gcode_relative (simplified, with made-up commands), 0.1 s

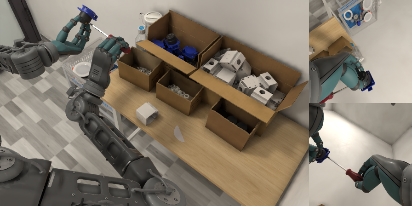R 505 -85 1021, 99 12 -11, 10 4 99, 18, tips 16 31 123, 21 64 125, 4 63 124, -12 61 121. L 505 89 1020, 88 7 47, -47 0 88, 27, tips 15 -25 124, 24 -67 125, 6 -67 125, -11 -44 56. Base. Camera 91 -573 1579, 46 39 -80, 65 -76 0

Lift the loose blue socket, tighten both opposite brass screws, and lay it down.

T1 G91 G1 X-0.2 Y0.1 Z-1.6 A-0.1 B-6.4 C-0.1 S3.2
T2 G91 G1 X-0.8 Y0.0 Z0.2 A0.0 B5.6 C0.0 S12.2
